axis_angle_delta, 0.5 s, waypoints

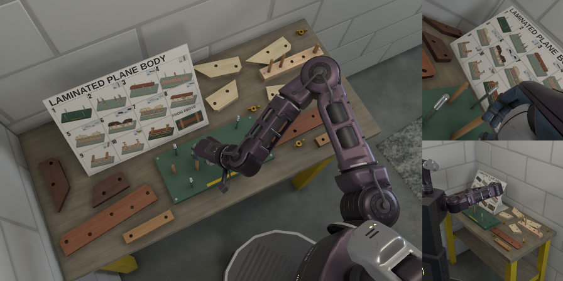R 474 -146 122, 13 -1 -99, 99 -9 13, 13, tips 13 26 105, 19 52 105, 5 53 105, -8 34 55, -18 33 50. Base. Camera 297 146 1177, 16 -31 -94, -87 -49 1

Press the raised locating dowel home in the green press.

position: -0.1 0.2 -2.6; rotation: -0.03 0.89 -0.45 0.1; gripper: 1.3; thumb: 0.0 0.0 0.0; index: 0.0 0.0 0.0; middle: 0.0 0.1 0.0; ring: 0.0 0.0 0.0; little: 0.0 0.0 -0.1
